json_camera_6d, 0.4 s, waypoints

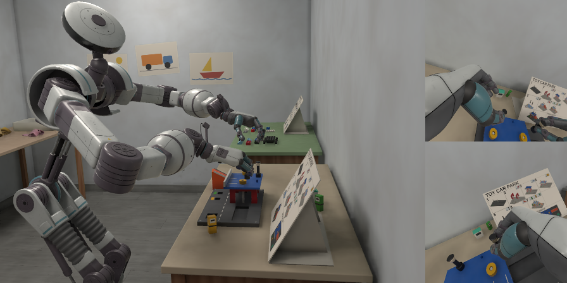R 131 106 1637, 57 51 65, 72 7 -69, 6, tips 22 44 153, 30 69 155, 6 71 155. L 165 -20 1840, 11 73 -68, -99 6 -9, 50, tips 21 -23 153, 30 -93 155, 6 -93 155. Base. Camera 601, -4 -98 -20
{"right": {"position": [0.131, 0.106, 1.637], "rotation": [0.396, -0.859, 0.324, 0.722, 0.074, -0.688], "gripper": 0.006, "thumb": [0.022, 0.044, 0.153], "index": [0.030, 0.069, 0.155], "middle": [0.006, 0.071, 0.155]}, "left": {"position": [0.165, -0.020, 1.840], "rotation": [0.027, -0.681, -0.732, -0.994, 0.060, -0.092], "gripper": 0.050, "thumb": [0.021, -0.023, 0.153], "index": [0.030, -0.093, 0.155], "middle": [0.006, -0.093, 0.155]}, "base": [0.000, 0.000, 0.000]}

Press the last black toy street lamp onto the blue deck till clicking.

{"right": {"position": [0.174, 0.107, 1.696], "rotation": [0.365, -0.860, 0.356, 0.763, 0.057, -0.644], "gripper": 0.000, "thumb": [0.022, 0.053, 0.151], "index": [0.030, 0.062, 0.152], "middle": [0.006, 0.068, 0.153]}, "left": {"position": [0.165, -0.020, 1.840], "rotation": [0.027, -0.681, -0.731, -0.994, 0.060, -0.092], "gripper": 0.050, "thumb": [0.021, -0.023, 0.153], "index": [0.030, -0.093, 0.155], "middle": [0.006, -0.094, 0.155]}, "base": [0.000, 0.000, 0.000]}
